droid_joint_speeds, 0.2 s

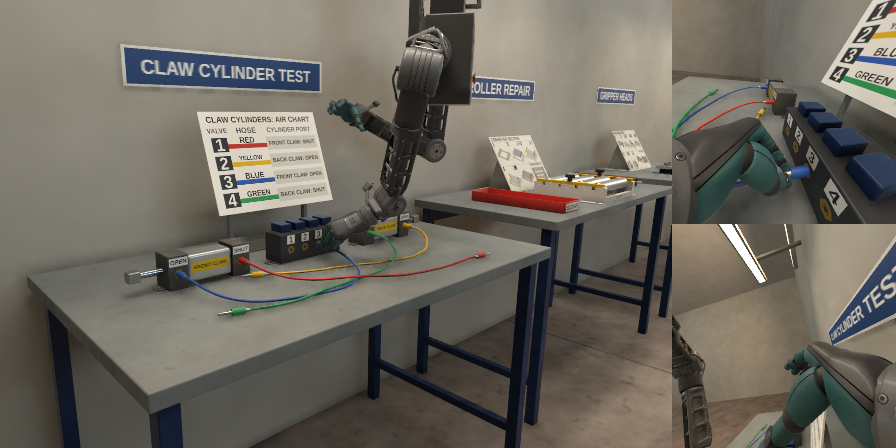R joints -1 15 -34 126 80 -49 -12, 298 119 394, -34 85 -41, 60 53 60, 96, tips 15 -12 123, 21 106 124, 4 106 125, -13 107 122. L joints -21 79 -57 105 124 52 21, 277 463 46, 56 -36 -74, -54 -84 0, 0, tips 12 -38 124, 16 -55 126, 6 -45 62, -10 -43 55. Torso joints 538. Base. Camera -112 1824 413, 25 -94 -21, -97 -26 1

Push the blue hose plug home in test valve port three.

[-0.03, -0.01, -0.03, 0.01, -0.03, 0.02, 0.00, 0.00, 0.000, 0.000, 0.000, 0.000, 0.000, 0.000, 0.000, 0.000, 0.000, 0.000, 0.000, 0.000, -0.10, 0.07, -0.05, -0.04, -0.14, 0.06, 0.21, 1.00, -0.002, 0.022, 0.009, -0.001, -0.024, 0.011, 0.000, 0.000, 0.006, 0.000, 0.003, 0.008, 0.000, 0.000, 0.000, 0.00]
